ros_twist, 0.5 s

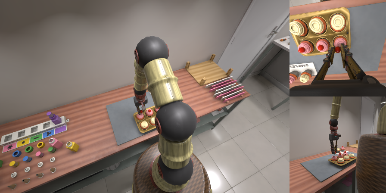R 478 -166 119, 0 -1 -100, 33 94 -1, 22. Camera 36 145 1044, 47 -37 -80, -61 -79 0

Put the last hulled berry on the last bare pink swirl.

twist: {linear: {x: -0.004, y: 0.023, z: -0.017}, angular: {x: 0.00, y: 0.00, z: 0.00}}
gripper: {position: 0.022}
